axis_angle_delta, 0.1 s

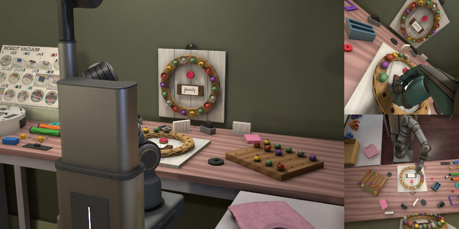R 346 210 869, 0 -1 -100, 92 -40 0, 21, tips 13 22 104, 19 56 105, 5 56 104. Base. Camera -1166 -683 1381, 88 41 -25, 42 -91 0

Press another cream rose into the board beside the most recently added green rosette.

position: 0.0 0.8 -1.1; rotation: 0.36 -0.08 -0.93 0.6; gripper: 0.7; thumb: 0.1 1.3 -0.3; index: -0.1 -0.6 -0.2; middle: 0.0 -0.7 -0.2
base: 0.0 0.0 0.0
